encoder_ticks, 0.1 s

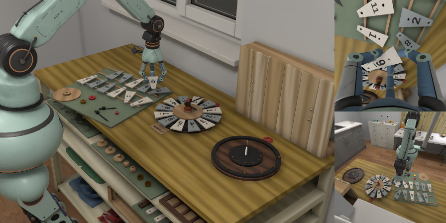R joints -2 46 87 1 43 4, 568 25 113, 0 2 -100, 100 -5 0, 39, tips 0 -27 146, 23 14 145, -24 14 146. Torso joints 318. Base. Camera -423 -1383 974, 52 68 -51, 80 -61 0
2025,2576,3032,2063,2533,2090,39,0,-27,146,23,14,145,-24,14,146,318,0,0,2048

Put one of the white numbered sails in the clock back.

2087,2569,3031,2070,2545,1957,24,0,-18,142,12,8,141,-13,6,141,318,0,0,2048
